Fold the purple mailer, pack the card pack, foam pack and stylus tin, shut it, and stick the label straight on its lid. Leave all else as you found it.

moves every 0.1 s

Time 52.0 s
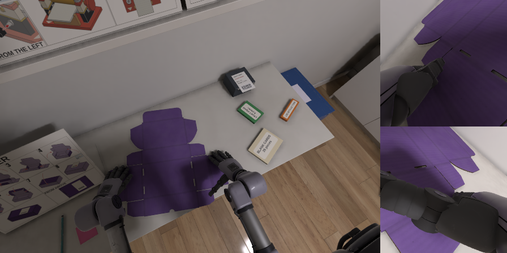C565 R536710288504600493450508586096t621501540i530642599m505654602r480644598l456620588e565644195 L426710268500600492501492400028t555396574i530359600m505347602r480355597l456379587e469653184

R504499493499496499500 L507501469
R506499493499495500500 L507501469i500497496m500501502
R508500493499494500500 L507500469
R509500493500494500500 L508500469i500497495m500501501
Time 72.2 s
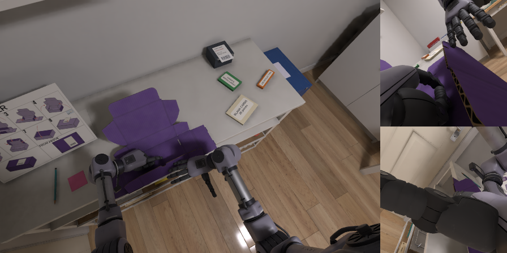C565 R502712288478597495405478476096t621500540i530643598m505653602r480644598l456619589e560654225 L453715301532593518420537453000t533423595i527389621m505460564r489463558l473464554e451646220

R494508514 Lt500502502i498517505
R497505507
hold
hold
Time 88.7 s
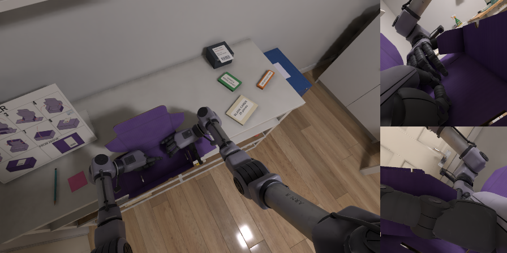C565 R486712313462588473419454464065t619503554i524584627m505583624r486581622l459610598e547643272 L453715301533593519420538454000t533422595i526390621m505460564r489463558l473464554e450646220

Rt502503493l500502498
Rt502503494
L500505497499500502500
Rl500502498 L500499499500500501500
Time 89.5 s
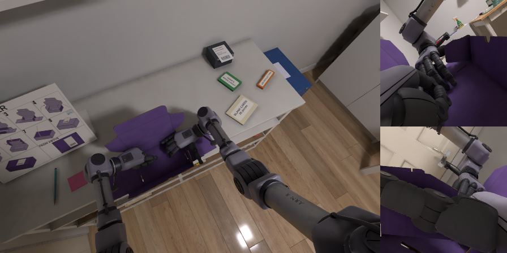C565 R486712313462588473419454465061t622508546i524584627m505583624r486581622l459608599e547643272 L452706301533593519420538453000t533422595i524410626m505460564r489463558l473464554e452647216

L480472484498497503500i502484497
Rl500502498 L466479475496494505500i501486497
R500509495m500499500r500498500 L459484469495492506500i501491497
L458488469496492506500i501494498
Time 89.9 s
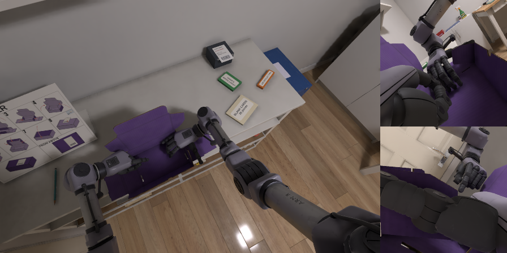C565 R486712313462588473419454465061t622508546i524584627m505583624r486581622l459607600e547642272 L440696292524595517422530445000t533422595i526394623m505460564r489463558l473464554e448651205

Rl500502498 L457494469496492505500
L456501469496492504500
L457512470497491503500
L459522474499491501500
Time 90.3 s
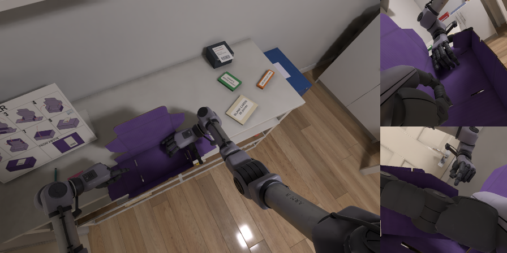C565 R485712313461588473419454465061t622508546i524584627m505583623r486581621l459606601e547643272 L421696279516598515428522434000t533422595i526390622m505460564r489463558l473464554e436650191

L459524487499493501500
L459520503500495501500
L463512524
L469506538500500501500
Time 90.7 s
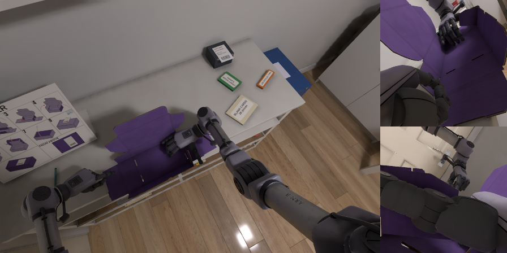C565 R485712313461588473419454465061t622508546i524584627m505583623r486581621l459606601e547642272 L403705280515598516433522429000t533422595i526390622m505460564r489463558l473464554e426645196

L479502546500502501500
L491503542
L513503529499501501500
L530504513
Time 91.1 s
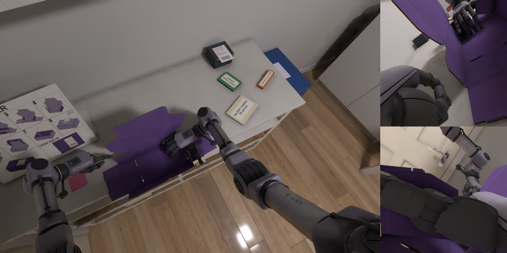C565 R485712313461588473419454464061t622508546i524584627m505583623r486581621l459606601e547643272 L399706296515598515432522430000t533422595i526390622m505460564r489463558l473464554e424636219

L528503492
L517500478
L514499474
L518499478i500499499
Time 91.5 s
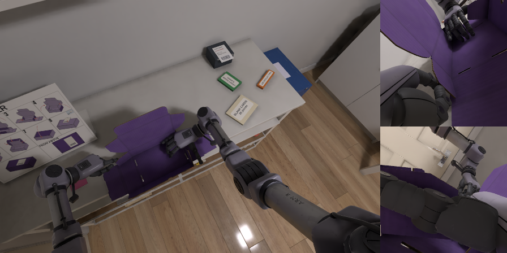C565 R485712314461588473419454465061t622508546i524584627m505583623r486581621l459606601e547642272 L410706292514598515432520430000t533422595i526390622m505460564r489463558l473464554e431645208

L524499483
L526499489
L529500495i500499500
L529500500
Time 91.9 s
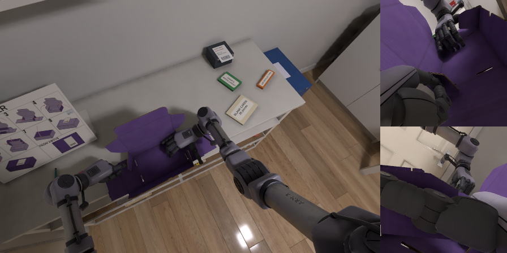C565 R485712313461588473419454465061t622508546i524584627m505583623r486581621l459606601e547642272 L419705287514598515432520430000t533422595i526390621m505460564r489463558l473464554e440650199

L527500508
L523500514i500499499
L520500520
L515501521
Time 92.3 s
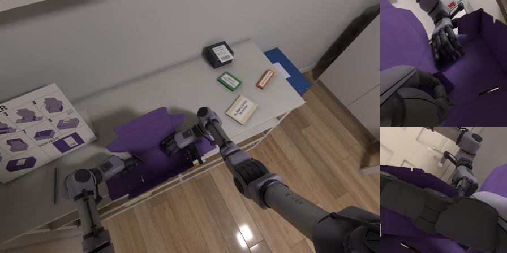C565 R485712313461588473419454465061t622508546i524584627m505583623r486581621l459606601e547642272 L431705292514598515432521430000t533422595i526391622m505460564r489463558l473464554e448651204

L508501514
L502500505
hold
hold
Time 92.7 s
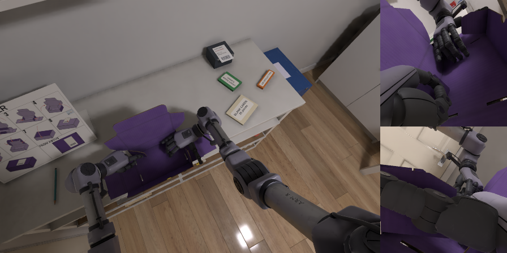C565 R485712314462588473419454465062t622508546i524584627m505584624r486581621l459606600e547642272 L434706297514598515432521430000t533422595i526390621m505460564r489463558l473464554e450650208

L494500488
L486500478
L479500475
L475500479
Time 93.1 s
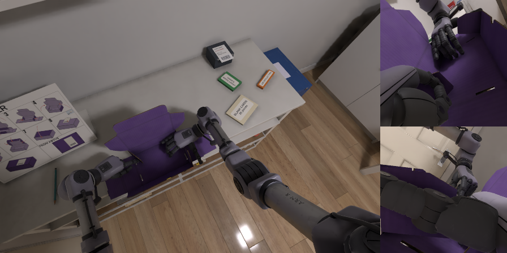C565 R485712314462588473419454465062t622508546i524584627m505584624r486581621l459606600e547642272 L428705290514598515432521430000t533422595i526390621m505460564r489463558l473464554e446651202

L473500472
L473499463
L475499457i500501501
L477498453
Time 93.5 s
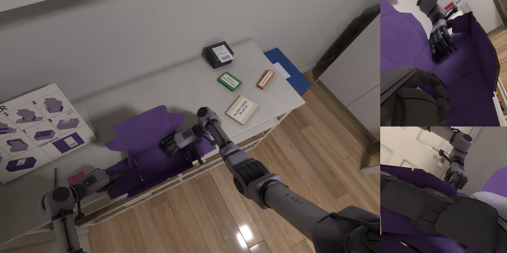C565 R485712314461588473419454465062t622508546i524584627m505584624r486581621l459607600e547642272 L417705276514598515432520430000t533422595i527389621m505460564r489463558l473464554e435650188

L488499452500503499500
L501500452500505499500
L515502455500506500500
L525505463500507500500
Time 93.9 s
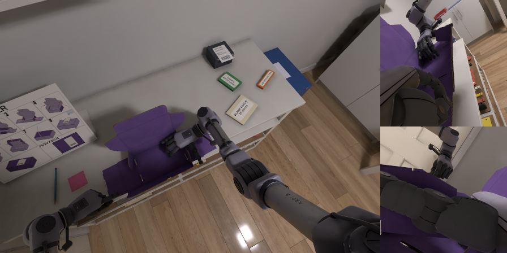C565 R485712314461588473419454465061t622508546i524584627m505583624r486581621l459607600e547642272 L417704255515598514427520434000t533422595i526390622m505460564r489463558l473464554e430646167

L532510485500507499500
L532513504500505499500
L519508516
L503500518499501500500
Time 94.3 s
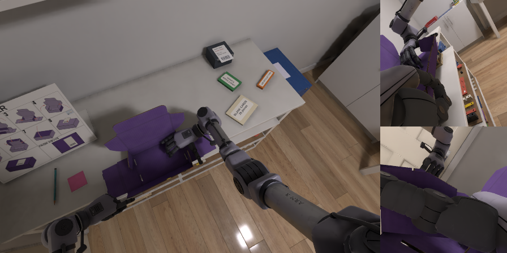C565 R485712314461588473419454465062t622508546i524584627m505584624r486581622l459607600e547642272 L428708254517598514423522440000t533422595i526390622m505460564r489463558l473464554e439650168

L493493520
L491490521
L495489523i500499499
L501489524
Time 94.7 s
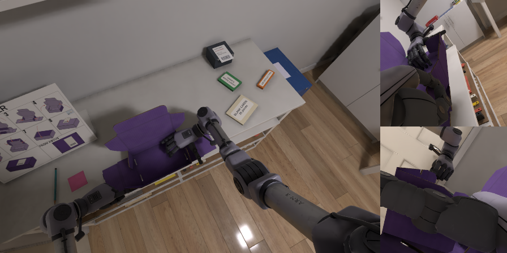C565 R485712314461588474419454465062t622508546i524584627m505584624r486581621l459607600e547642272 L426705264517598513423521440000t533422595i526391622m505460564r489463558l473464554e438651178

L508491524
L513493522
L518496519
L522499514
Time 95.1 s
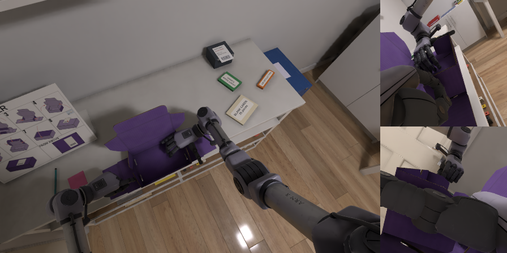C565 R485712314461588473419454465062t622508546i524584627m505584624r486581621l459607600e547642272 L431702274517598513423521440000t533422595i526392622m505460564r489463558l473464554e444652188

L525501509i500497499
L527503504
L526506498
L524508494i500498499
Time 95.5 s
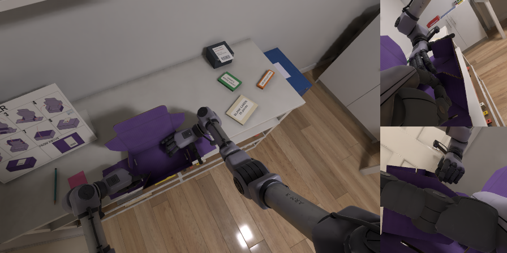C565 R485712314461588473419454465062t622508546i524584627m505584624r486581621l459607600e547642272 L441702277517598513423521440000t533422595i526390621m505460564r489463558l473464554e455654191

L515506494
hold
Li500499500
hold
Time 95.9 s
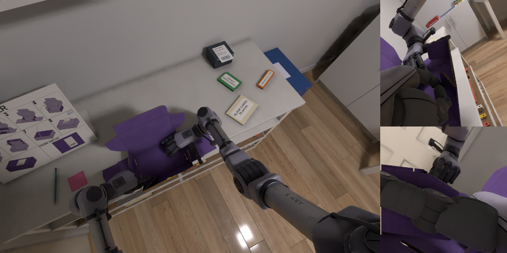C565 R485712314461588473419454465062t622508546i524584627m505584624r486581621l459608600e547642272 L446704276517598513423521440000t533422595i527388620m505460564r489463558l473464554e459654190

Li500500501
Li500501501
L500500498
L499500497
Li500501500
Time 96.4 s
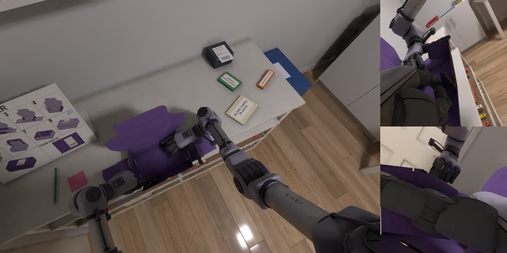C565 R485712314461588473419454465062t622507546i524584627m505584624r486581621l459608600e547642272 L445704275517598513423521440000t533422595i527389621m505460564r489463558l473464554e459654189

L500501498
Li500501500
hold
L499500499
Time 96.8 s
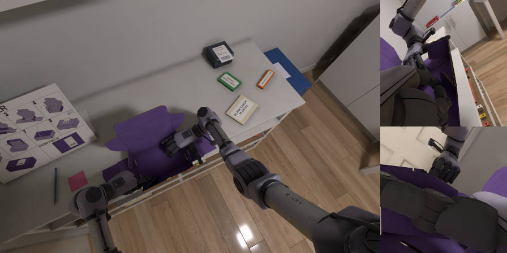C565 R485712314461588473419454465062t622507546i524584627m505584624r486581621l459608600e547642272 L446704275517598513423521440000t533422595i527389621m505460564r489463558l473464554e459654189

L490497501
L477494503i500501500
L469494499
L467496492
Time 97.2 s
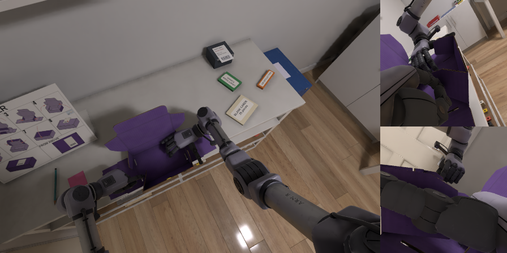C565 R485712314461588473419454465062t622507546i524584627m505584624r486581621l459608600e547643272 L435702276517598513423521440000t533422595i526391621m505460564r489463558l473464554e450653190

L465500485500499500500
L460502482501497499500
L464503473501496499500
L472502463501495499500
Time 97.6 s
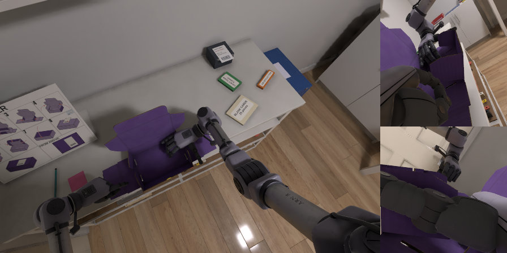C565 R485712314461588473419454465062t622507546i524584627m505584624r486581621l459608600e547643272 L420702266517598514426522437000t533422595i526390621m505460564r489463558l473464554e435650181

L492500455
L509497451500499500500
L518497453
L517497458
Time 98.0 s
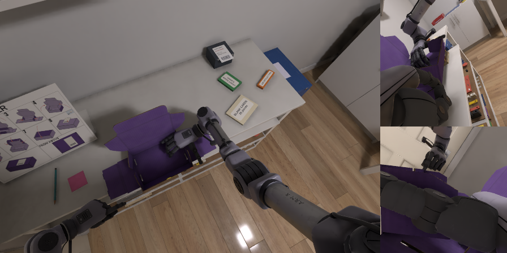C565 R485712314461588473419454465062t622507546i524584627m505584624r486581621l459608600e547642272 L423701247516598515427522435000t533422595i526390621m505460564r489463558l473464554e430644157

L511498473
hold
L500500498
hold
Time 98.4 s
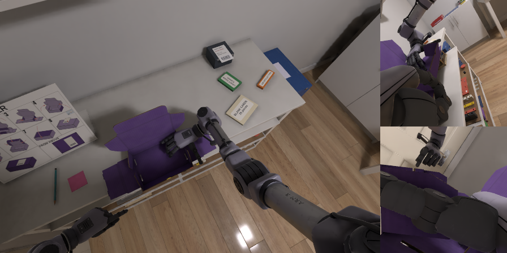C565 R485712314461588473419454465062t622507546i524584627m505584624r486581621l459608600e547642272 L425701242517597515427523435000t533422595i526390621m505460564r489463558l473464554e429640150

hold
L500500499
Lt501500500i500498500
Lt508496499i501491496m500502512r500501504
Lt517489495i502480488m500488544r501500527l501503509
Lt520482489i503476483m500438561r498466559l498488539
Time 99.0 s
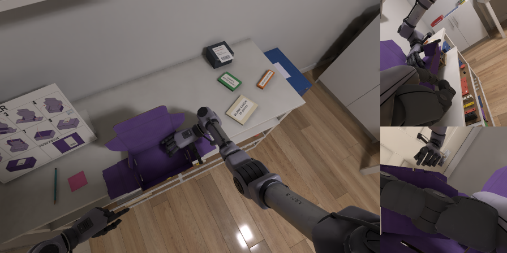C565 R485712314461588473419454465062t622507546i524584627m505584624r486581621l459608600e547642272 L425701242517597515427523436000t546415593i528376614m505458595r489466576l474467560e429640150

Lt514479482i503478482m500391528r493409546l489445548
Lt506485484m500406497r491398511l483416521
Li501493493m500452480r494433484l486432495
Lt498497497m500488490l492465481
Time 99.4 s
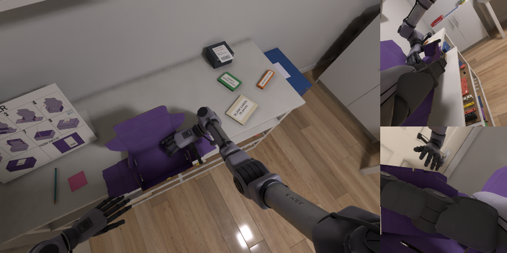C565 R485712314461588473419454465062t622507546i524584627m505584624r486581621l459608600e547642272 L425700242517597515427523436026t557397575i530358598m505354609r481363605l458386593e429640150

Lm500492491r499491491
L500503497500498500500t499499499r499493493l499495494
L501508495500492500500
L503514492500486500500
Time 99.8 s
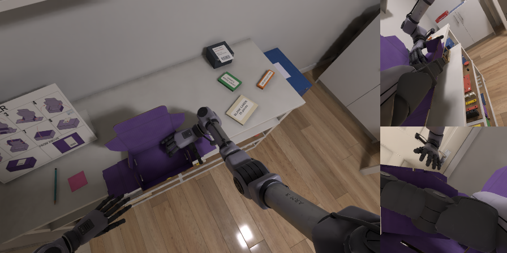C565 R485712314461588473419454465062t622507546i524584627m505584624r486581621l459608600e547642272 L426703241516597516433523430029t556396574i530357597m505347602r480355597l456379585e430640148

L504517491501483499500
L504519490501482499500
L504520490501482500500
L504519490501482500500
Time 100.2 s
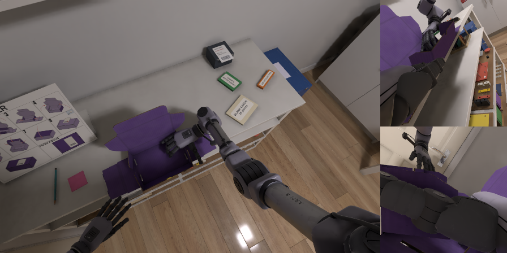C565 R485712314461588473419454465062t622507546i524584627m505584624r486581621l459608600e547642272 L427711238512597521454524414029t556396574i530357597m505347602r480355597l456378585e439639141

L505519490501481500500
L504520491501483500500
L503523493501487500500
L501523498501491500500
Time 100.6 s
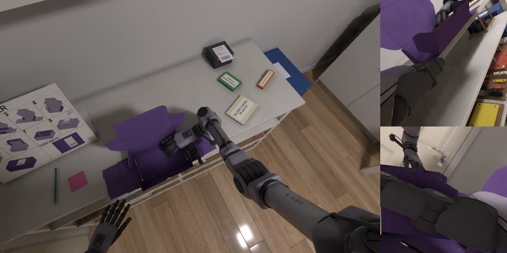C565 R485712314461588473419454465062t622507546i524584627m505584624r486581621l459608600e547642272 L428719235508597525474526407029t556396574i530357597m505347602r480355597l456378585e449640138

L498519504
L495513509500499501500
L493507512
L493501513
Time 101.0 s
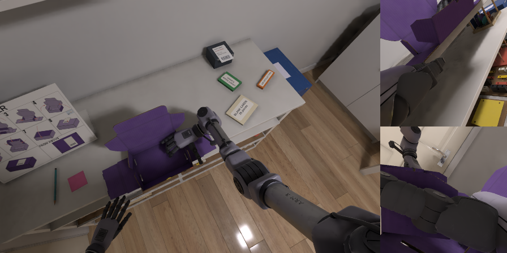C565 R485712314461588473419454465062t622507546i524584627m505584624r486581621l459608600e547642272 L427725239506596526477526406029t556396574i530357597m505347602r480355597l456378585e451644144

L493497512
L494494509
L497489504
L497486501500501500500m500499500
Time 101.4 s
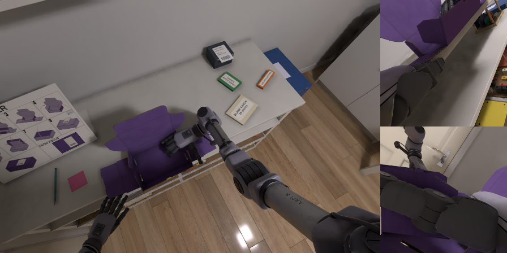C565 R485712314461588473419454465062t622507546i524584627m505584624r486581621l459608600e547642272 L424722244506597526477526406029t556396574i530357597m505348602r480355598l456378585e450645147

L493486501500505500500
L487488504500509500500
L481489508500513500500
L478491511500515499500
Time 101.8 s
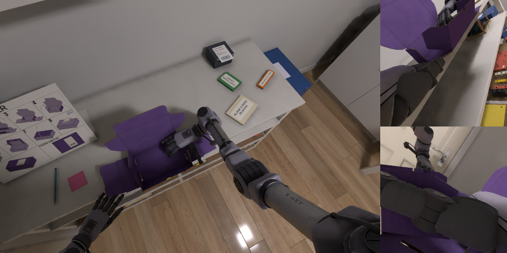C565 R485712314461588473419454465062t622507546i524584627m505584624r486581621l459608600e547642272 L418717247509597524463526411029t556396574i530357597m505347603r480355597l456378585e441644149

L478492514500516499500m500498498
L479493516500517500500m500498498
L481495518500516500500i500499498m500500499
L481495519500516499500m500499499
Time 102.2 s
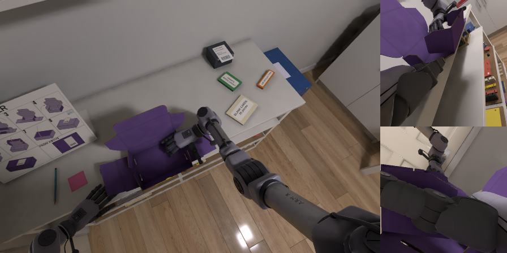C565 R485712314461588474418454465062t622507546i524584627m505584624r486581621l459608600e547642272 L409714254515597521441526423029t556396574i530359599m505346602r480355597l456378585e429645163

L482494519499516499500i500498497m500501500
L486490519499515500500i500498498m500501501
L493485518500513500500i500499499
L500481517500511500500i500499499
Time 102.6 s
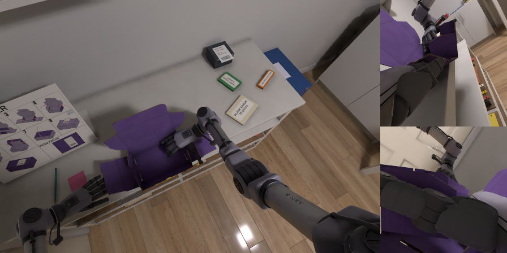C565 R485712314462589473418454465062t622507546i524584627m505584624r486581621l459608600e547642272 L404709262519597517426526438028t556396574i530358597m505349604r480355597l456378585e423644180

Rl500502498 L504480516499509500500i500498498m500498498
L508479514499508499500i500499499m500497497
L511480512500506499500m500497496
Rm500499500 L514481511500505500500i500501501
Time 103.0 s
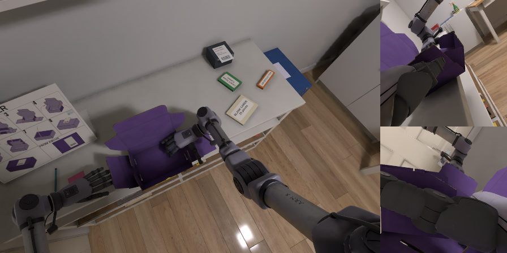C565 R485712314462588473418454465062t622507546i524584627m505584624r486581621l459607600e547642272 L408700268521597515420526446029t556396574i530356596m505348604r480355597l456378585e423644187

Rl500502498 L517483510500504500500m500497496
L519485511500503499500
L521487510500503499500
L522490510500502500500m500498497
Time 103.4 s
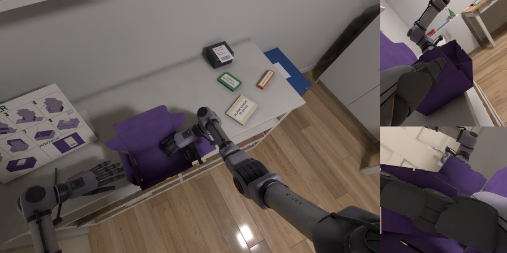C565 R485712314462588474418454465062t622507546i524584627m505584624r486581621l459606601e547642272 L416693273522597514417526450029t556396574i530357597m505346601r480355597l456378585e427646190

L523493510499501500500
L524497510499501501500m500498498
L524501510499501502500m500498498
L524507509498501503500
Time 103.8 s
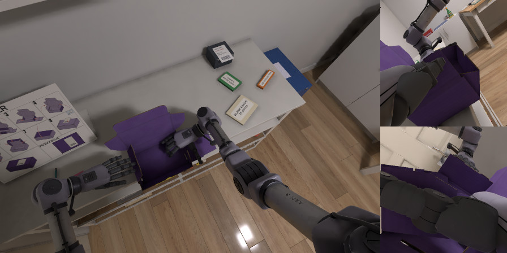C565 R485712314462588474418454465062t622507546i524584627m505584624r486581621l459606601e547642272 L426693278520597512416523451030t556396574i530357597m505345600r480355597l456378585e435649195

L522512509497502505500m500499500
L517514506497502505500m500500501
L510509502
Lm500502503
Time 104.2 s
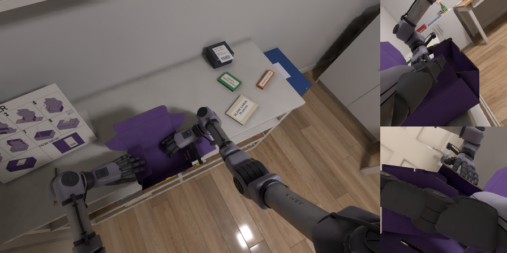C565 R485712314462588474418454465062t622507546i524584627m505584624r486581621l459606601e547642272 L432696281516598509414519452031t556396574i530357597m505344599r480355597l456378585e444651200

Lm500503503
L501502499499500501500m500503504
Lm500503503
hold
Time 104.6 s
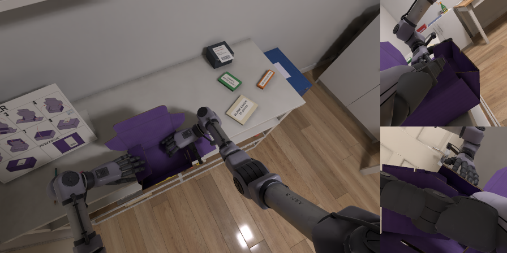C565 R485712314462588474418454465062t622507546i524584627m505584624r486581621l459606601e547642272 L432696281516598509414519452030t556396574i530357597m505345601r480355597l456378585e444651200

L500502498m500505505
L493500495500500500500m500502501
L481495490501500497500m500505505
L473494486502500496500m500500498
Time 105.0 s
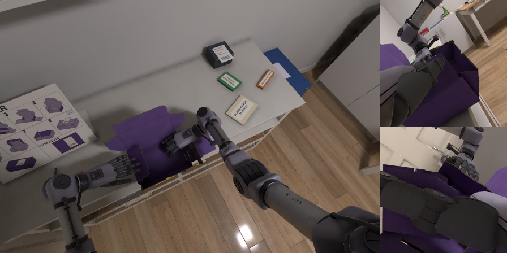C565 R485712314462588474418454465062t622507546i524584627m505584624r486582621l459606601e547642272 L427694279520597511415523452027t556396574i530357597m505351607r480355597l456378585e440650198

L470496485502500496500m500498496
L472501485502500496500m500496493
L474505487501500497500m500497493
L476507487501500498500m500498494
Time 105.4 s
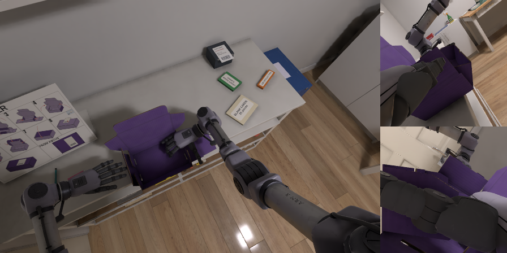C565 R485712314462588474418454465062t622507546i524584627m505584624r486582621l459606600e547642272 L416695274525596514416529453028t556396574i530357597m505348602r480355597l456378585e428646193

L476508487501500498500m500500497
L477506480501499498500m500500501
L477502468501497498500m500499501
L477499459501497498500m500500502
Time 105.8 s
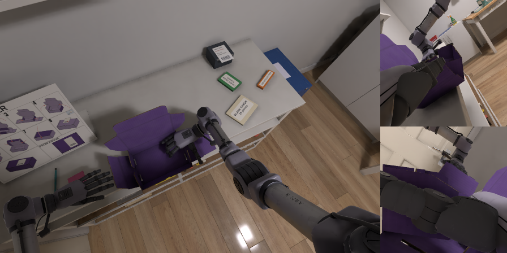C565 R485712314462588474418454465062t622507546i524584627m505584624r486582621l459606600e547642272 L406697263528595516419532452029t556396574i530357597m505347601r480355597l456378585e419642186

L480497459501497498500m500502503
L487497469501497498500m500500502
L495499485
Lm500499499
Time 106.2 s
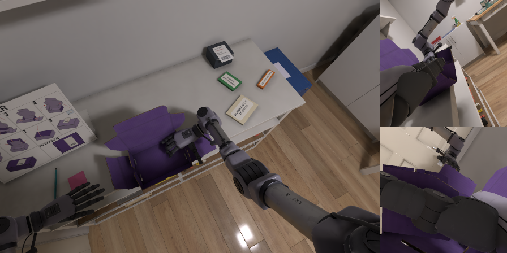C565 R485712314462588474418454465062t622507546i524584627m505584624r486582621l459607600e547642272 L401695253529594518421534450029t556396574i530357597m505347602r480355597l456378585e413638173

Lm500499498
Lm500498497
L509503497m500497497
L525507494500499500500
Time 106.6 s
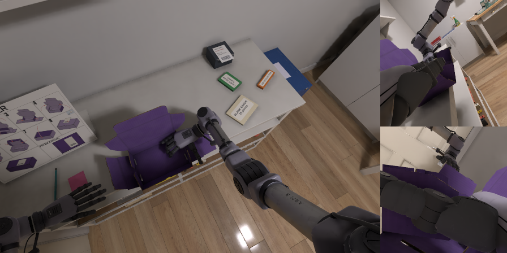C565 R485712314462588473419454465062t622507546i524584627m505584624r486581621l459607600e547642272 L404696253529594518421534449029t556396574i530357597m505347603r480355597l456378585e414638173

L539512491500498500500
L546514490500497500500m500499498
L551514489500497500500m500500499
L550514489500497499500m500501501
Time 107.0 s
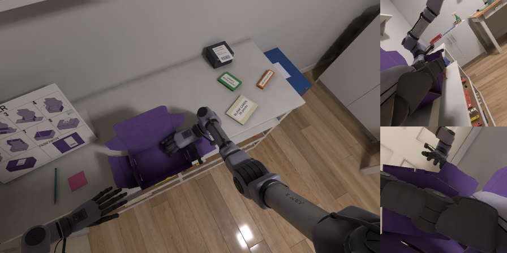C565 R485712314462588473419454465062t622507546i524584627m505584624r486581621l459607600e547642272 L424702249528594519423534446030t556396574i530357597m505346601r480355597l456378585e425643162

L552514489500497499500m500501501
L551514489501497500500
L550514492501498500500
L548514499
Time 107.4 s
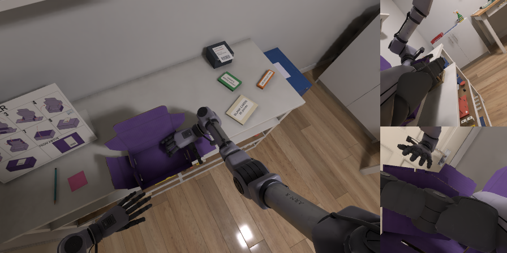C565 R485712314462588474418454465062t622507546i524584627m505584624r486582621l459607600e547642272 L446708246527594521425535444029t556396574i530357597m505347602r480355597l456378585e445648156

L543514507500499500500
L542514512
L539513515
L538512517
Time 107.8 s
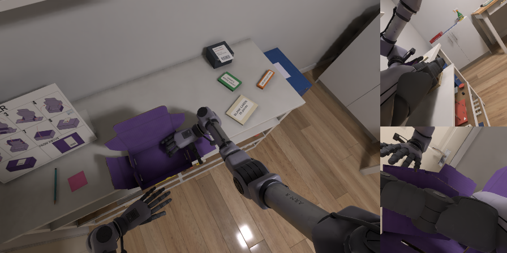C565 R485712314462588473418454465062t622507546i524584627m505584624r486582621l459607600e547642272 L462713251527594522426535443029t556396574i530357597m505347602r480355597l456378585e467652163

L532509517499500500500
L521501516
L508495513499500502500
L499491512498500502500
